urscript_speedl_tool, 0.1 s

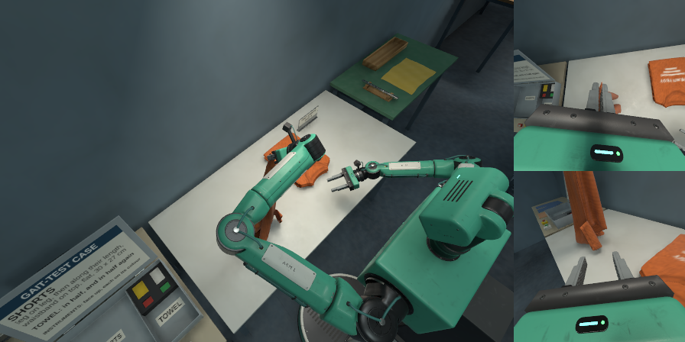R 326 1193 723, -93 31 -18, -19 1 98, 50. L 22 845 642, -61 70 37, 76 36 54, 4. Base. Camera 2240, -3 82 56, 100 4 0

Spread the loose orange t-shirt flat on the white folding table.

speedl(in_tool([-0.074, 0.015, 0.001, 0.00, 0.00, 0.00]), a=5) # right
rq_move(138) # right
speedl(in_tool([0.010, 0.148, -0.021, 0.00, 0.00, 0.00]), a=5) # left
rq_move(255) # left
set_base([0.000, 0.000, 0.00])
